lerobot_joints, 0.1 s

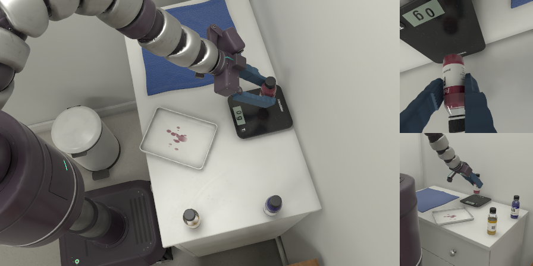R joints -2 20 -22 24 66 -7 -9, 735 114 117, 71 -16 -68, 24 97 1, 39. Torso joints 444. Camera 500 -338 1041, 2 37 -93, 97 -22 -7
{"j1.pos": -2.4, "j2.pos": 19.9, "j3.pos": -21.8, "j4.pos": 23.8, "j5.pos": 66.2, "j6.pos": -6.9, "j7.pos": -8.6, "grip.pos": 33, "t1.pos": 444.0}

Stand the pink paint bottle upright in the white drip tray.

{"j1.pos": -2.8, "j2.pos": 19.9, "j3.pos": -21.5, "j4.pos": 23.8, "j5.pos": 66.5, "j6.pos": -7.0, "j7.pos": -9.2, "grip.pos": 25, "t1.pos": 443.9}
